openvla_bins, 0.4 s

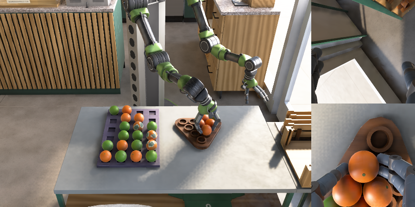R 246 122 1471, 3 90 44, -99 9 -11, 45, tips 0 -31 145, 12 31 147, -12 31 147. L 609 -17 1848, 36 92 12, -50 8 86, 126, tips 0 75 145, 12 -74 147, -12 -74 147. Camera 1781, -1 -81 -59

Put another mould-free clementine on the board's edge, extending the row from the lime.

128 121 124 128 129 129 99 128 121 129 128 134 129 128 134 129 128 128 128 128 128 128 255 128 128 128 128 128 128 128 128 128
